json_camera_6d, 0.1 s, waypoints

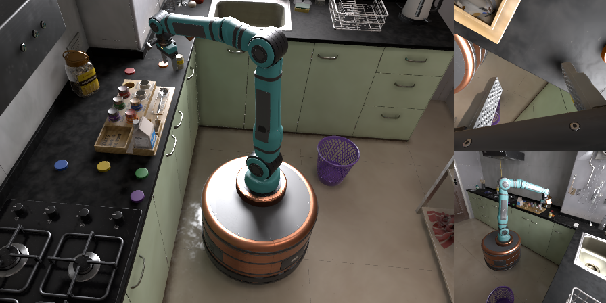R -277 -425 1788, 6 63 77, -65 -56 51, 74. Base. Camera 1953, 2 -68 -73
{"arm": {"position": [-0.277, -0.425, 1.788], "rotation": [-0.756, 0.536, -0.375, -0.651, -0.562, 0.511], "gripper": 0.074}, "base": [0.000, 0.000, 0.000]}

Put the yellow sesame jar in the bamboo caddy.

{"arm": {"position": [-0.257, -0.492, 1.847], "rotation": [-0.956, 0.224, -0.191, -0.294, -0.700, 0.651], "gripper": 0.074}, "base": [0.000, 0.000, -0.001]}
